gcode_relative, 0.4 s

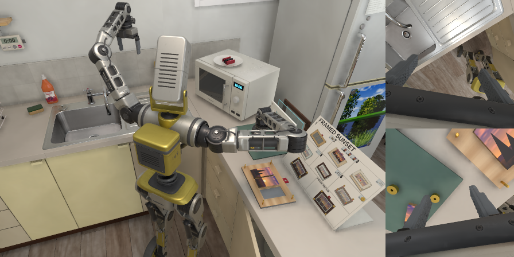R 379 -325 89, 3 2 -100, -100 -4 -3, 70. L 340 442 500, 0 0 -100, 0 -100 0, 110. Base. Camera -713 -527 1007, 70 39 -60, 48 -88 -1

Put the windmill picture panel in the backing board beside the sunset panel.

T1 G91 G1 X82.8 Y60.5 Z-13.1 A-0.6 B1.4 C-21.9 S69.8
